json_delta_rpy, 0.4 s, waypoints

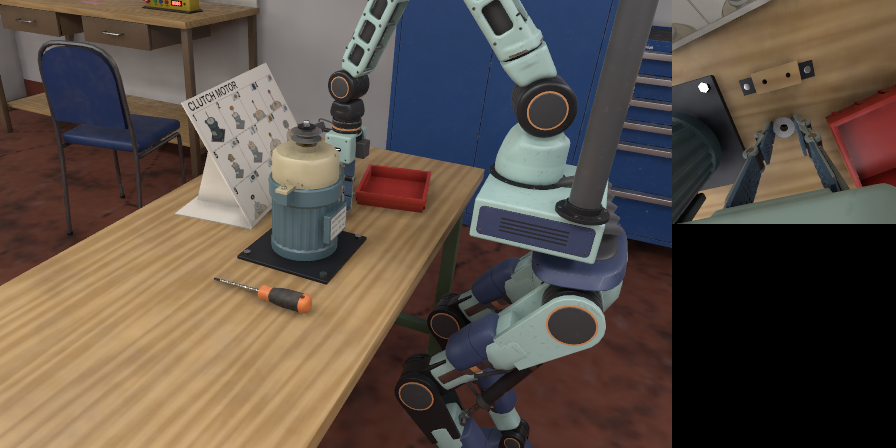R 414 26 26, 0 0 -100, -1 -100 0, 34. Base. Camera -41 1136 606, 35 -82 -46, -91 -41 4

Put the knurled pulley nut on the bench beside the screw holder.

{"arm": {"position": {"x": 0.3, "y": -0.1, "z": -0.6}, "rotation": {"roll": -0.1, "pitch": 0.1, "yaw": 0.1}, "grip": 0.37}, "base": {"forward": -0.1, "left": 0.1, "turn_left": 0.0}}
